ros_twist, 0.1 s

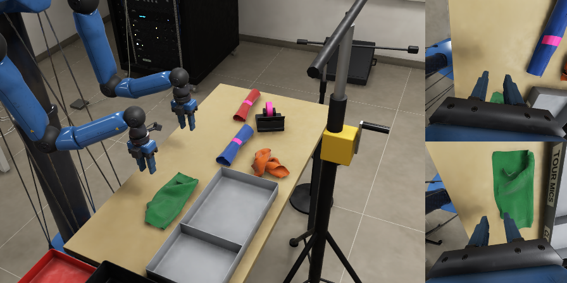R 439 -21 136, 6 0 -100, 100 0 6, 34. L 439 269 138, 6 0 -100, 100 0 6, 34. Base. Camera 1269 -955 1165, -40 69 -60, 88 47 -6

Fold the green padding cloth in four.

right_twist: {linear: {x: 0.031, y: 0.049, z: -0.032}, angular: {x: 0.00, y: 0.05, z: 0.23}}
right_gripper: {position: 0.031}
left_twist: {linear: {x: 0.014, y: 0.005, z: -0.003}, angular: {x: -0.08, y: 0.03, z: 0.31}}
left_gripper: {position: 0.034}
cmd_vel: {linear: {x: 0.000, y: 0.000}, angular: {z: 0.00}}
